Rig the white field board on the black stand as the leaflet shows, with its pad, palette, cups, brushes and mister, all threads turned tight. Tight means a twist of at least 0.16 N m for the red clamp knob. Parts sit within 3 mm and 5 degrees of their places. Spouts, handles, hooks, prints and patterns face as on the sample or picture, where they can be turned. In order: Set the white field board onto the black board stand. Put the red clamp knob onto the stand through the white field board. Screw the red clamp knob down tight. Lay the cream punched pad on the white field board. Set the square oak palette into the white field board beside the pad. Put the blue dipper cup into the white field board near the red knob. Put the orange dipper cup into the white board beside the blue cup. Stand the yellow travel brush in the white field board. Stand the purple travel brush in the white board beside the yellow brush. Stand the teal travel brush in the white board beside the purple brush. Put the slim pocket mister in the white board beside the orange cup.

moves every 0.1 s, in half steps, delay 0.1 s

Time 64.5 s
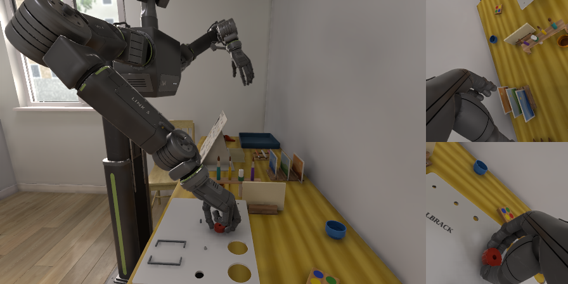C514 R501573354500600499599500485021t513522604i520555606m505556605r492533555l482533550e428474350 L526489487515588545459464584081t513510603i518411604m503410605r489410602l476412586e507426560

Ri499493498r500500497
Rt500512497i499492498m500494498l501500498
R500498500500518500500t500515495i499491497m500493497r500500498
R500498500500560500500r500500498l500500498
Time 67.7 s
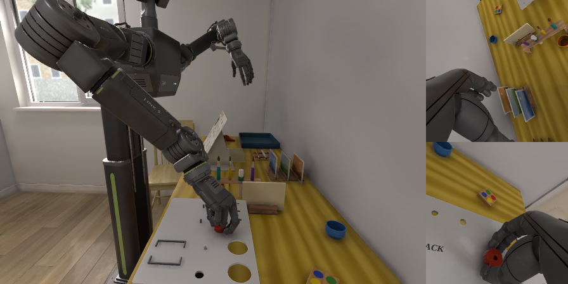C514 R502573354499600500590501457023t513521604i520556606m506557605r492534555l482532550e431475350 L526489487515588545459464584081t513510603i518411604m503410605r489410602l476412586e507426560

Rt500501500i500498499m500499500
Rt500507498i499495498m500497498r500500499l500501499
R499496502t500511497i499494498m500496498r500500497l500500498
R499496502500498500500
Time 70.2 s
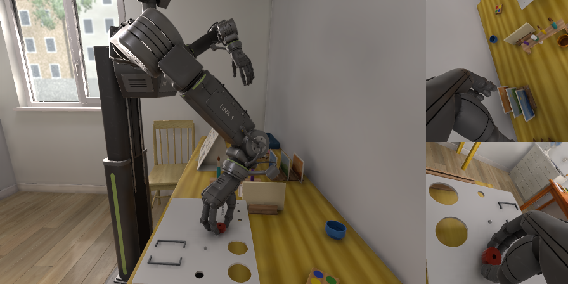C514 R501573354500600500416500445020t513522604i520554606m505555605r491536547l482535543e467477360 L527489487515588545459464584081t513510603i518411604m503410605r489410602l476412586e507426560

R498496503500500500500t500499500i500502500m500502500
R499498502500462500500t500499500i500502500m500502500e504490501
R499498502500418500500t500497500i500504500m500504500
R499498502500382500500m500502500
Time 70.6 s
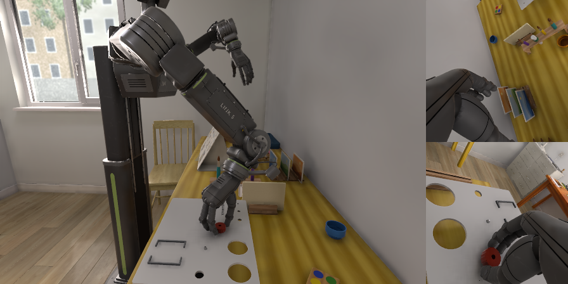C514 R501573354500600500419500441024t513520604i520557606m505558605r491536547l482535543e468477360 L526489487515588545459464584081t513510603i518411604m503410605r489410602l476412586e507426560

R498500503500362500500i500504500m500502500r500500501l500500501e439494469
R497500505500354500500i500502500r500498505l500498505e409510460
R498498506500352500500r500499504l500499503e379526457
R499496504498352499500i500499499l501499504e364526462
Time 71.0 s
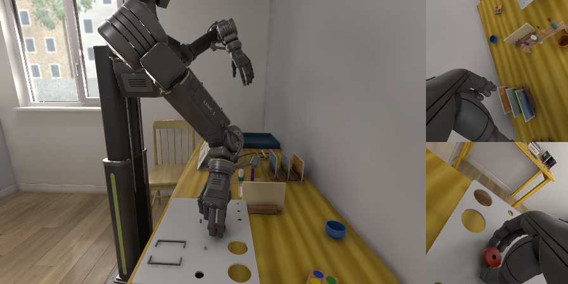C514 R501573354500600500481500402030t513518604i520561606m505560605r491534550l481534546e461475356 L526489487515588545459464584081t513510603i518411604m503410605r489410602l476412586e507425560

R499494502498352499500r501499503l501499503
R498494499497352498500
R498494499498352496500t500502500i500499500m500499500r500500504l500500502
R497496501499352497500t500505500i500496500m500496500
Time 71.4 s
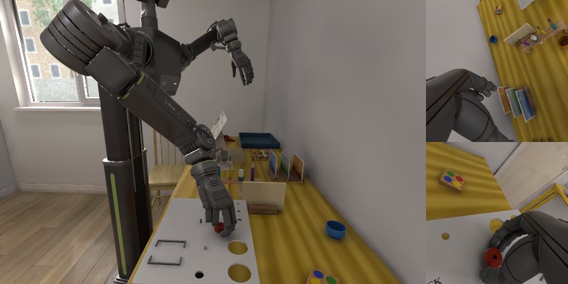C514 R502573354499600500558501418030t513518604i520560605m505560605r492533553l482533549e441477351 L526489487515588545459464584081t513510603i518411604m503410605r489410602l476412586e507426560

R494496501500354500500m500496500
R494496501498388499500t500502500i500496500m500496500
R496496499499432497500t500499500i500496500m500495500
Ri500496500m500501500
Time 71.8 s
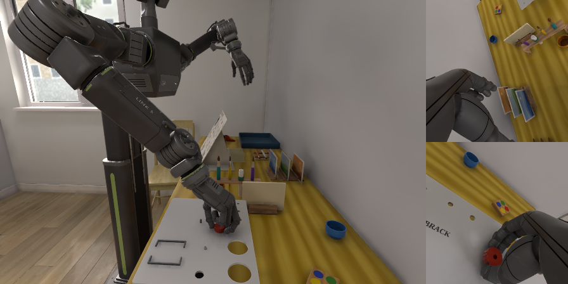C514 R501573354499600499597501478022t513521605i520556605m505557605r492534556l482533550e429474350 L526489487515588545459464584081t513510603i518411604m503410605r489410602l476412586e507426560

Rt500503499i499500500m500499499
Rt500510498i499498499m500496498r500500499l501500499
Rt501513497i499495498m500494498r500500497l501500498
R499496502500504500500
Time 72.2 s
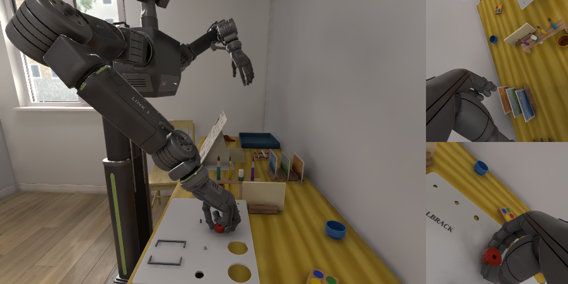C514 R501573354500600499599500485021t513522604i520556605m505556605r492534555l482533549e428474350 L526489487515588545459464584081t513510603i518411604m503410605r489410602l476412586e507426560

R499498502500538500500r500500498l500500498
R499498502500582500500t500510498i499494499r500500498l500500498
R499496502501620498500r500500498
R499496502499640497500t500511497m500494498r500500498l501500498
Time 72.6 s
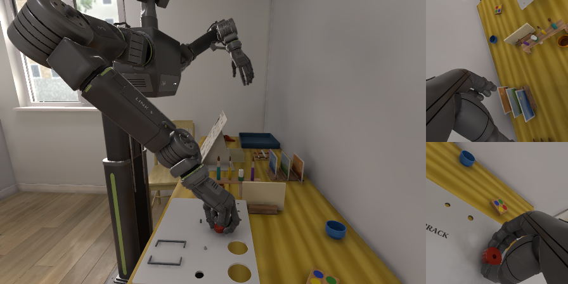C514 R501573354499600500592501461020t513523604i520555605m505556605r492534552l482533547e429475350 L526489487515588545459464584081t513510603i518411604m503410605r489410602l476412586e507426560

R499496502498648499500t501513496i499494498m500493498r500500498
R497498501498650499500t501515496i499494498r500500498l500500498
R497498501497652501500t502516495i499494498m499493497r500500498
R497498505499652502500r500501498e612518527
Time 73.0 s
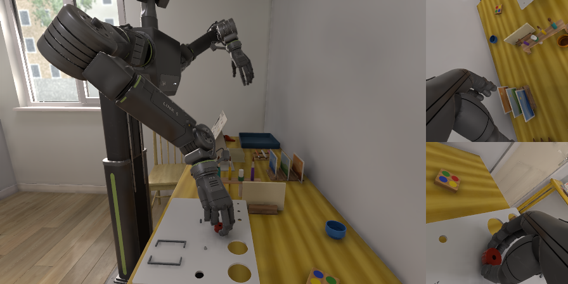C514 R502573354501600501536501407019t512522604i520554605m506555605r492534550l482533545e439479351 L526489487515588545459464584081t513510603i518411604m503410605r489410602l476412586e507426560

R497498505499652502500l500501499e631490535
R498496503499652502500e632470541
R497494501498652503500e620470544
R497494501498648503500t501512497m500493498r500501499e596478543
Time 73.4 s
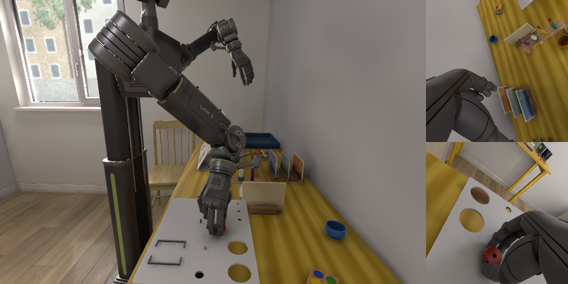C514 R501573354501600501455501411019t513524604i520555605m505555604r492535548l482534543e456480355 L526489487515588545459464584081t513510603i518411604m503410605r489410602l476412586e507425560

R499494502497610501500t500505499i499497500m500498500
R501494503498558499500t500501500i500501500m500501500r500499500
R499496502500520500500t500500499i500502500m500502500r500499501e519494511
R499496502500500500500t500499500i500502500m500502500
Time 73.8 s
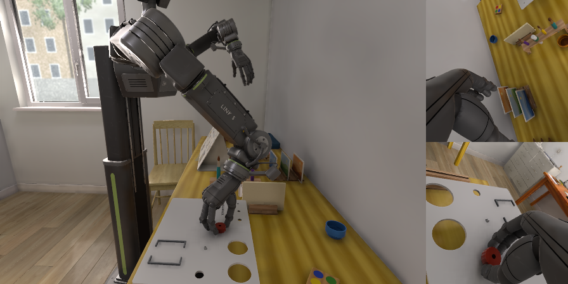C514 R501573354500600499414500449021t513522604i520556605m505556605r492535548l482534543e468477360 L526489487515588545459464584081t513510603i518411604m503410605r489410602l476412586e507425560

R499498502500462500500t500499500i500503500m500503500
R499498502500418500500t501499500
R499500502500380500500
R498498503500362500500e437492468
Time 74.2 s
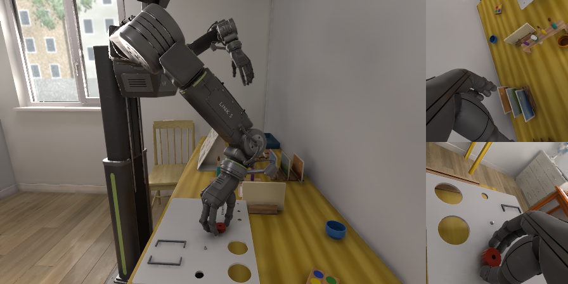C514 R501573353500600500429500429026t513520604i520559605m505559605r492534548l482534543e468476360 L526489487515588545459464584081t513510603i518411604m503410605r489410602l476412586e507425560

R497500505500356500500e409512460
R498498506500354500500e378524456
R499496504498352499500l500500501e363524461
R500494500498352499500t499499500i500501500m500501500r500500503
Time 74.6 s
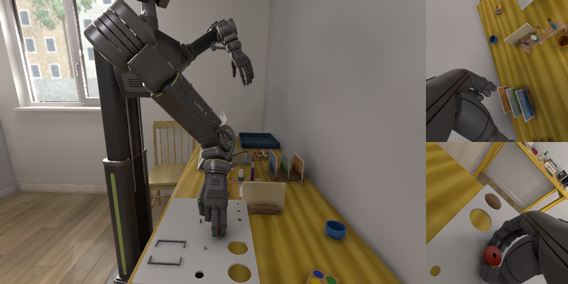C514 R501574354499600501500501400027t514520604i520559605m505559605r492534548l482534543e456476354 L526489487515588545459464584081t513510603i518411604m503410605r489410602l476412586e507425560

R499494497497352498500l500499504
R498494499498350496500t499501500i500499500m500499500r500499506l501499506
R496496502499350497500t500504500i500495500m500496500
R493496503500354500500
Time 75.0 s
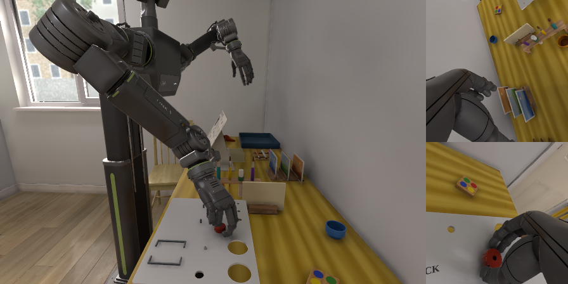C514 R502573354499600500573500432027t513519604i520559605m505559605r492534553l482533549e437476350 L526489487515588545459464584081t513510603i518411604m503410605r489410602l476412586e507425560

R494496501498388499500t500499500i500495500m500496500l500500501
R497496501499432497500i500495500m500501500
R498496499t500504499i499498499m500498499
Rt501512497i499495498m500496498r500501498l500500498
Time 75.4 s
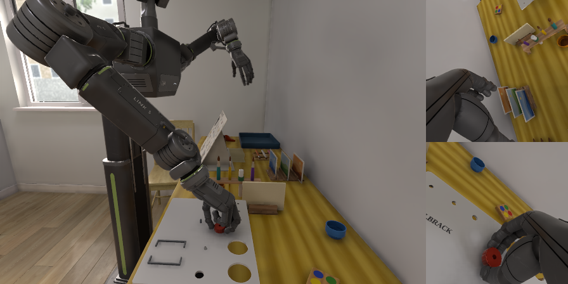C514 R501573354499600499598500483023t513520604i521554606m505557605r492533555l482533550e429474350 L526489486515588545459464584081t513510603i518411604m503410605r489410602l476412586e507425560

R497496501t501515497i498494498m500494498r500500497
Rt500510498i499495499m500496499
Ri499494498m500496499r500500498l501500498
Rr500500498
Rr500500498l500500498
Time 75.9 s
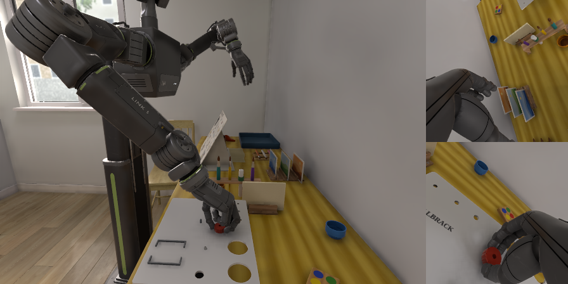C514 R501573354500600500599500485019t513523604i520555605m505556605r492534552l483533547e428474350 L526489487515588545459464584081t513510603i518411604m503410605r489410602l476412586e507425560

R499498502500518500500
R499498502500560500500t500511497m500495498r500500498l500500498
R499498502500602500500t500512497i499493498r500500498
R499496502499632497500l500501498
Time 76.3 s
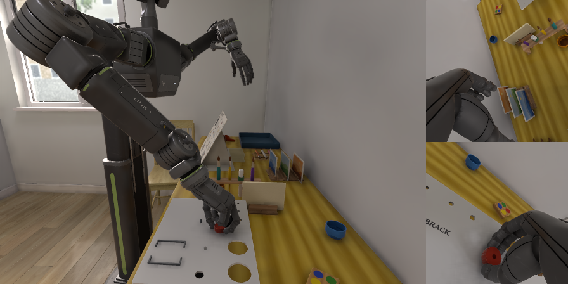C514 R501573354499600500595501469019t513523604i520555605m505555605r492533550l482533545e428474350 L526489487515588545459464584081t513510603i518411604m503410605r489410602l476412586e507425560

R499496502499646497500t501514496m500494498r499501499
R499496502498650499500t502515496i498493498
R499496502497650501500r500501499l500501499
R496498502497650501500r500501499e600532524
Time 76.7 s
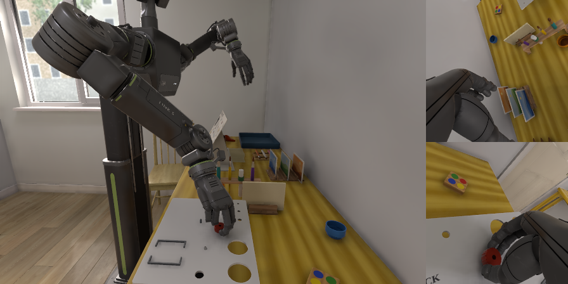C514 R502573354501600501545501411019t512522604i520554605m505554604r492534548l482534544e437478350 L526489487515588545459464584081t513510603i518411604m503410605r489410602l476412586e507425560

R497500505499650502500e621504531
R497498505499652502500e633482539
R498496503499652502500e630468544
R497494501498652503500e610474545
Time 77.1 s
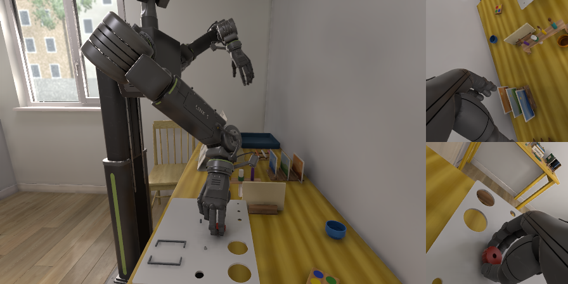C514 R501574354501600501464501407019t513523604i520555605m505555604r492535547l482535543e454481354 L526489487515588545459464584081t513510603i518411604m503410605r489410602l476412586e507425560

R499494502499632502500t500508498i499495499m500496499r500501500e582484539
Rt500502500i500499500m500499500r500501500
R499496502498538499500t499500500i500501500m500501500r500499500
Rt500499500i500502500m500502500r500499500
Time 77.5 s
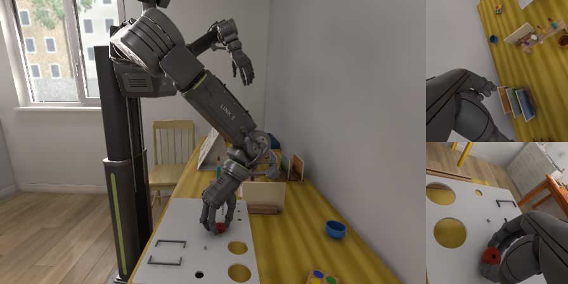C514 R501573354500600500415500447021t514522605i520555605m505555605r492536547l482535543e468477360 L527489487515588545459464584081t513510603i518411604m503410605r489410602l476412586e507425560

R499498502500484500500t500499500i500502500m500502500
R499498502500440500500t500498500i500503500m500503500
R500498500499398502500e482476488
R499498502500368500500e456484475
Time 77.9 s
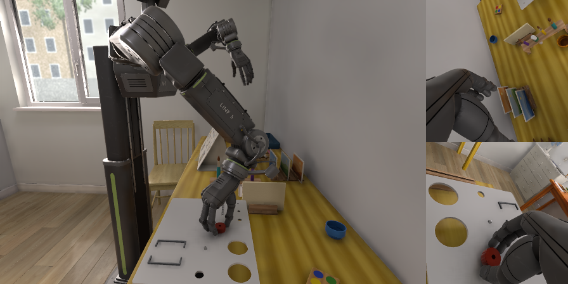C514 R501573354500600500424500436026t513520605i520558605m505558605r492535547l482535543e468477360 L526489487515588545459464584081t513510603i518411604m503410605r489410602l476412586e507425560

R498498503500358500500i500501500r500500501l500500501e425500464
R497500508500354500500e394518457
R498498506500352500500m500501500r500499502l500500502e369526458
R501496503499352497500r500499505l501498504e362520465
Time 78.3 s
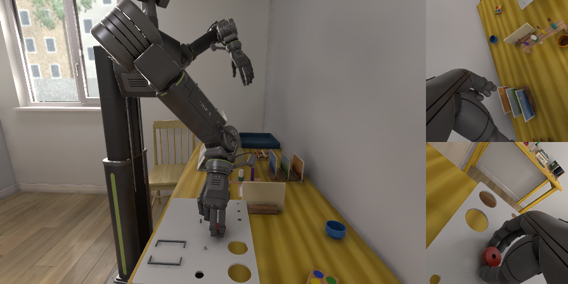C514 R501574354499600501500501400028t513519605i520560605m505559605r492534549l482535544e453477354 L526489487515588545459464584081t513510603i518411604m503410605r489410602l476412586e507425560

R500494500498352499500i500501500
R498494499497352498500
R497494501497350498500t499505500i500495500m500496501r500500503l500500503
R494496501499350497500t499506500
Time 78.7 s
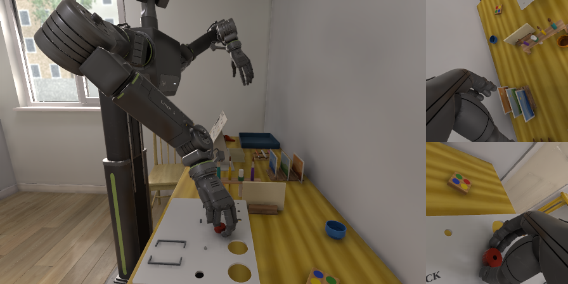C514 R502573354499600500573500432027t513520605i520559605m505559605r492533554l482533548e435476350 L526489487515588545459464584081t513510603i518411604m503410605r489410602l476412586e507426560

R494496501501368498500t499503500i500495500m500495500l500500502
R494496498499410497500t499499500i500495500m500494500
Rt500501499i500498500m500498499
Rt500508498i499497499m500497498l500500499
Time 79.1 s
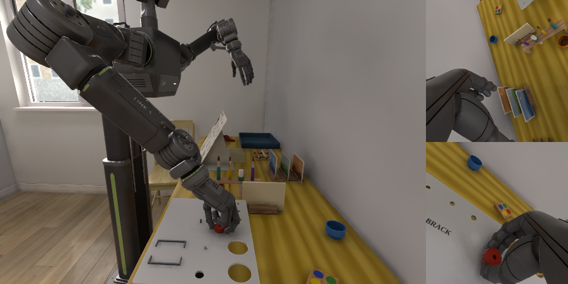C514 R501573354500600499598500481022t513521605i520555606m505556606r492533555l482533550e429475350 L526489486515588545459464584081t513510603i518411604m503410605r489410602l476412586e507426560

Rt501515496i499494498m500495497r500500498l500500498
Rt501517495i499493497m500493497
Rt500513497i499494498m500495498r500500497l501500498
R499496502500516500500t500512497l501500498
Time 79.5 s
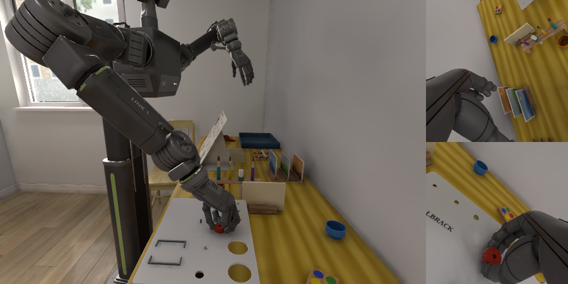C514 R501573354500600499599500485019t514523604i520555605m505556605r492533553l482533548e428474350 L526489487515588545459464584081t513510603i518411604m503410605r489410602l476412586e507426560

R499498502500560500500r500500498
R499498502500602500500r500500498l500500498
R499496502501632498500i499493498m499494498r500500498
R499496502499646497500t501514496m499493498r500500498l500500498
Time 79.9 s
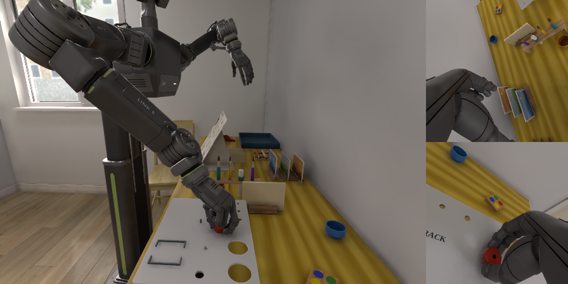C514 R501573354499600500588501453020t513523604i520555605m506556605r492533551l483533546e429475350 L526489487515588545459464584081t513510603i518411604m503410605r489410602l476412586e507425560

R499496502498650499500t502516495i499492498m500492497r500501498
R499496502497650501500t502517495l500501498e596536519
R499496502499650502500t502518495e604530524
R497498505499650502500r499501499e621504531
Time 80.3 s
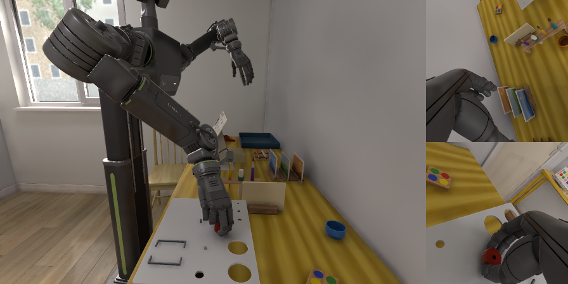C514 R502573354501600501526500403019t512522605i521553605m506555605r492534549l482534544e440480351 L526489487515588545459464584081t513510603i518411604m503410605r489410602l476412586e507425560

R498498503499652502500e631478538
R498496503499652502500e630468544
R497494501499652502500e614472545
R499494502499634502500t502510498i498495499m499495499e582486539
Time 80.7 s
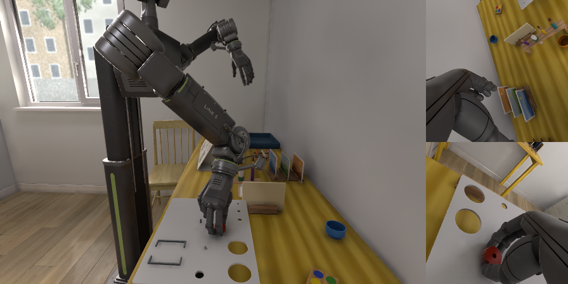C514 R501574354501600501446501416019t512524604i521554605m506555605r491535548l482534543e459479356 L526489487515588545459464584081t513510603i518411604m503410605r489410602l476412586e507425560

Rt500502500i500499500m500499500
R499496502499538502500t499500500i500501500m500501500
R499496502500508500500t500499500i500502500m501502500
R499498502500482500500t500499500i500502500m500502500
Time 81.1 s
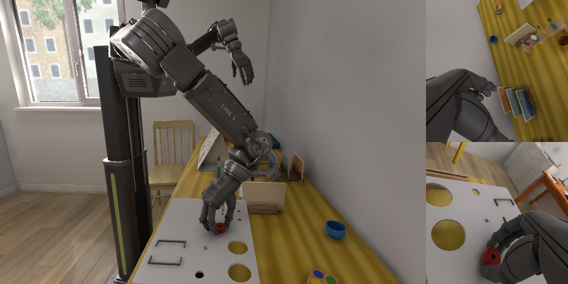C514 R501573354500600500414500449022t512521605i521555606m506556605r491535548l482534543e468477360 L526489487515588545459464584081t513510603i518411604m503410605r489410602l476412586e507425560

R500498500500440500500t500499500i500503500m500503500e498484496
R500498500500398500500t500497500i500504500m500503500
R498498503500370500500t500497499e455484474
R497498505500358500500e424500463
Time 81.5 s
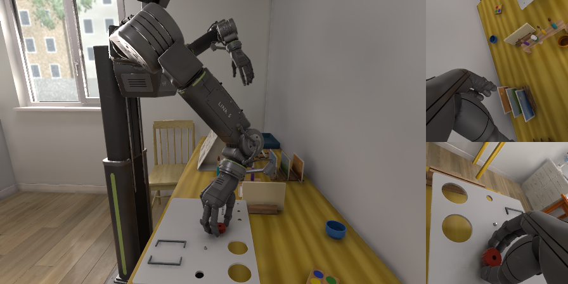C514 R502573353500600500436500423028t512519605i521559606m506560605r491535548l482534543e468475360 L526489487515588545459464584081t513510603i518411604m503410605r489410602l476412586e507425560

R498498506500354500500r500500502l500499502e394518457
R499498504501352498500i499500500r500499505e371526459
R501496503499352497500t501501501l500499502e362520465
R498496499498352496500r500500502l500500504
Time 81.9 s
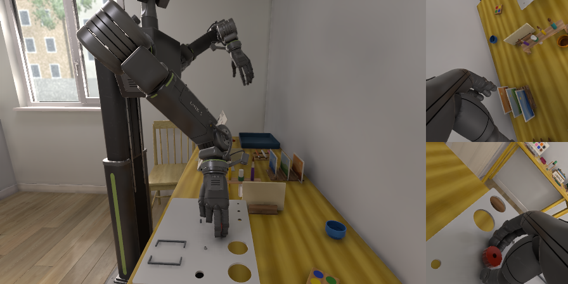C514 R501574354499600501510501401030t512517604i520560606m506560605r491534551l482533545e453477354 L526489487515588545459464584081t513510603i518411604m503410605r489410602l476412586e507425560

R498496499497352498500t500501500r500500502
R497496501497350498500t500505500i500495500m499495500r500500503l501500504
R496496502498350499500t500507500i500494500
R494496501499368497500t500503500i500494500m500494500
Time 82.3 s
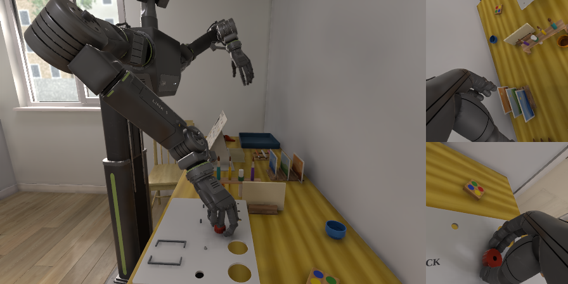C514 R502574354499600500580501439025t513520605i520558606m505558606r491534555l482533550e435476350 L526489487515588545459464584081t513510603i518411604m503410605r489410602l476412586e507425560

R494494498499410497500t500499500i500494500m500494500
R497494498t499502499i500497499m500499499
Rt500510498i499496499m500497498l500500499
R497496501501494498500t501517496i499494498m500495497r500500498l500500498
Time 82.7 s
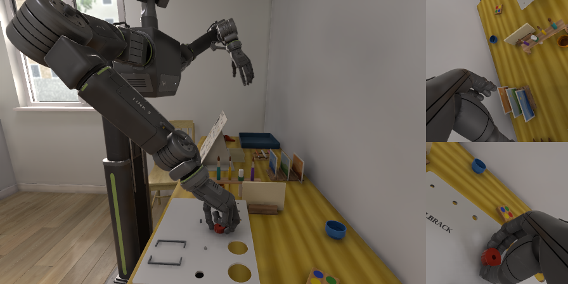C514 R502573354500600499599500484021t513521605i521554606m505555606r491534555l482533550e428474350 L526489486515588545459464584081t513510603i518411604m503410605r489410602l476412586e507425560

Rt501520494i498491497m500492497
Rr500500497l501500498
Rt501513496i499492497m500494497l501500498
R499498502500518500500t501512497m500494498r500500498
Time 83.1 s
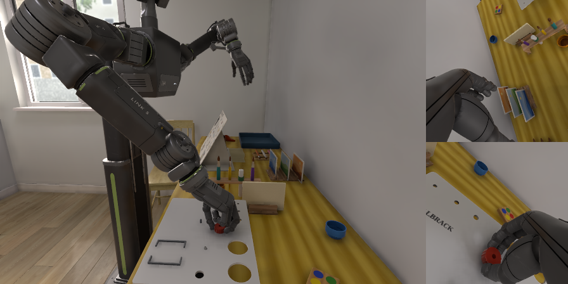C514 R501573354500600500599500485019t513523605i520555606m505555605r492534553l483533548e428474350 L526489487515588545459464584081t513510603i518411604m503410605r489410602l476412586e507425560

R499498502500560500500t501513497r500500498l500500498
R499498502500604500500t501514496i498493498r500500498l500500498
R499496502500632500500r500500498
R499496502498646499500t501516496i498492498m499494498r500500498l500500498
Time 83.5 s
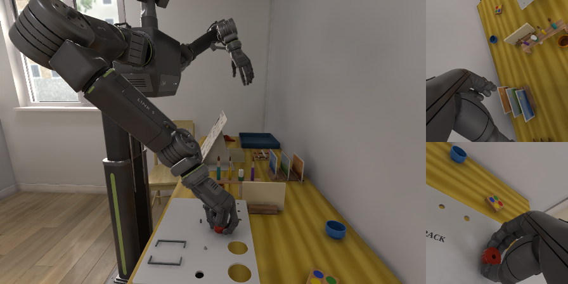C514 R501573354500600500588500453019t513523605i521554605m506555605r492534550l482533546e429475350 L526489487515588545459464584081t513510603i518411604m503410605r489410602l476412586e507425560

R499498502498650499500t502518494m499493497r500501498l500501498
R498498503498652499500t502519494i498491497
R498498503499652502500r500501499e600532524
R497498505499650502500r500501499l500501499e621504531
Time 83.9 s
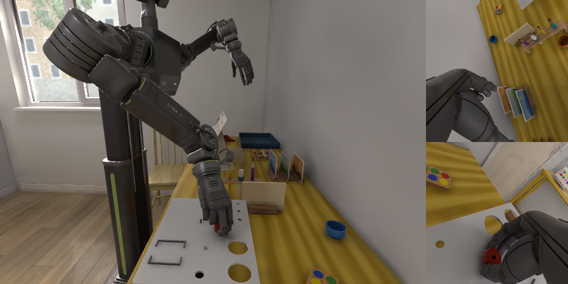C514 R502573353501600501525500403019t513522605i520553605m505554605r492534548l482534544e440480351 L526489487515588545459464584081t513510603i518411604m503410605r489410602l476412586e507425560

R497498505499650502500e636476538
R498496503498652503500e630466544
R497494501498652503500e610472545
R499494502499634502500t501511498i499494499m500496499e582484539
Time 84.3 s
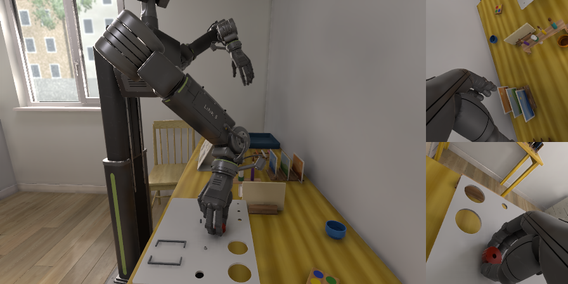C514 R501574354501600501446501416018t514523605i520555605m505554605r492535547l482535543e459479356 L526489487515588545459464584081t513510603i518411604m503410605r489410602l476412586e507425560

Rt499502500i500499500m500499500
R499496502498538499500t499500500i500501500m500501500
R499496502500508500500t500499500i500501500m500502500
R499498502500482500500t500499500i500502500m500502500
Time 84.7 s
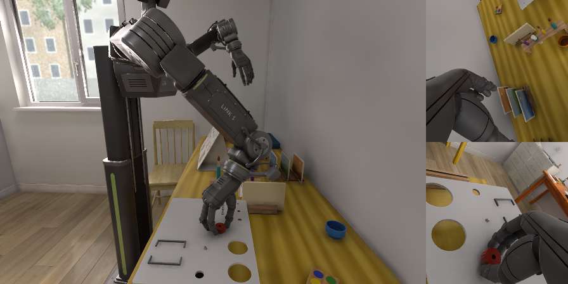C514 R501573354500600500414500449022t513521605i520556606m505556605r492535547l482535543e468477360 L526489487515588545459464584081t513510603i518411604m503410605r489410602l476412586e507425560

R499498502500440500500t500499500i500503500m500503500
R499498502500398500500t500497499i500504500m500503500e486476488
R498498503500370500500e456482475
R497498505500358500500r500500501l500500501e425500464
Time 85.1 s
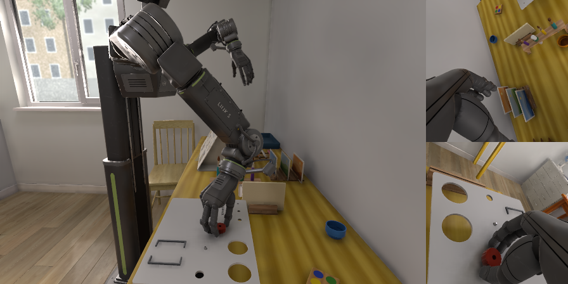C514 R502573353500600500436500423028t513519605i520560606m505559605r492535547l482535543e467476360 L526489487515588545459464584081t513510603i518411604m503410605r489410602l476412586e507425560

R498498506500354500500m500501500r500499503l500499503e389522457
R499498504498352499500l501498503e371528459
R501496503499352497500t499500500r500499505l501499504e362520465
R500496500497352498500
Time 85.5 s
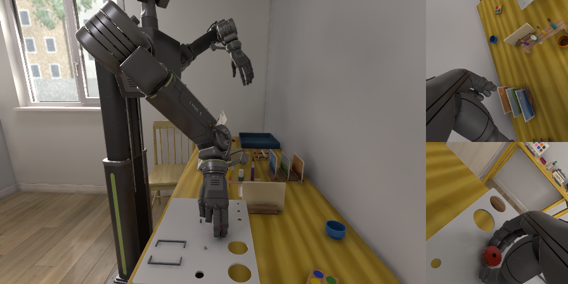C514 R501574354499600501511501401030t513518604i520561606m505560605r492534550l482533546e453477353 L526489487515588545459464584081t513510603i518411604m503410605r489410602l476412586e507425560

R498496499497352498500r500500503l500500502
R498496499498350499500t500504500i500494500m501496500r500500503l500500503
R494496501500350500500m501495500
R494496501499368497500t500504500i500493499m500495500
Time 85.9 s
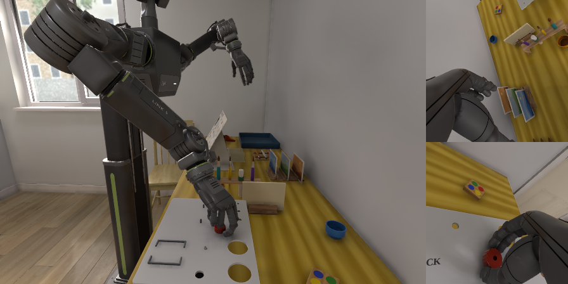C514 R502574354499600500580501440026t513519604i520558606m505558605r492534555l482533549e435477350 L526489487515588545459464584081t513510603i518411604m503410605r489410602l476412586e507425560

R494496498501410496500t500499500i500493500m500495500
Rt500499500i500498500m500499500
Rt500505499i499497499m500497498r500500499l500500499
Rt501512497i498494497m500494497r500500497l500500498
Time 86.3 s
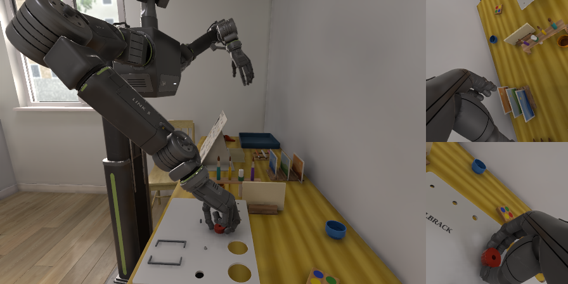C514 R502573354500600500599500484022t513520604i521554606m505555606r492534556l482533550e428475350 L526489486515588545459464584081t513510603i518411604m503410605r489410602l476412586e507425560

Rt501516496i498491497m500492497
Rr500500497l501500498
R499498502499518502500i499490497l501500498
R499498502499560502500m499492497r500500498
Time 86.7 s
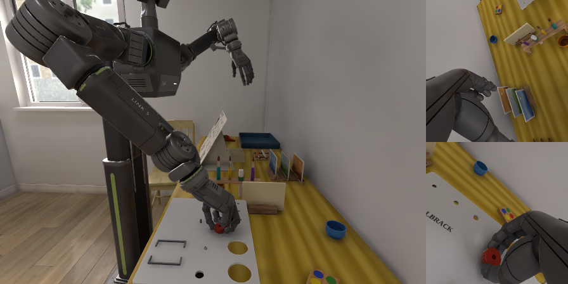C514 R501573354501600500599499485019t513522604i520554605m506555605r492534552l482533548e428475350 L526489487515588545459464584081t513510603i518411604m503410605r489410602l476412586e507425560

R499498502500602500500r500500498l500500498
R499496502498632499500i498491497r500500498
R499496502498646499500
R498496503498650499500t502515496r500500498l500500498
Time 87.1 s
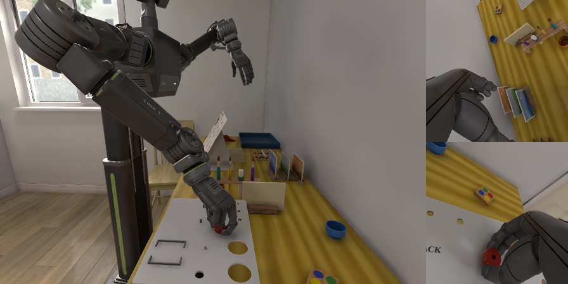C514 R502573354500600500577500436019t512522604i520553605m505554605r492534550l482533546e431476350 L526489487515588545459464584081t513510603i518411604m503410605r489410602l476412586e507425560

R498498503498650499500e594532518
R496498502498650499500
R497498505499650502500e621504531
R497498505499652502500i499493498r499501499l500501499e633480539
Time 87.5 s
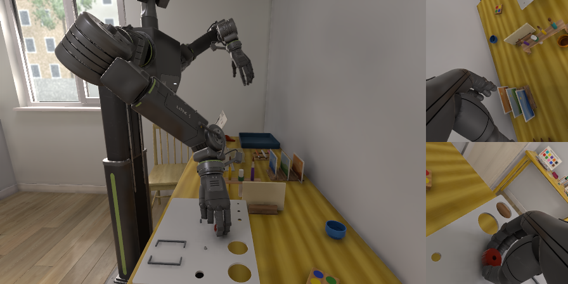C514 R502574353501600501505500400018t511522604i520552605m505554605r492533548l482533544e444482352 L526489487515588545459464584081t513510603i518411604m503410605r489410602l476412586e507425560

R498496503499652502500e630468544
R498496503499652502500e610472545
R498494503499634502500t504509498i498496499m500495498e582484539
Rt502501500i499500500m500499500
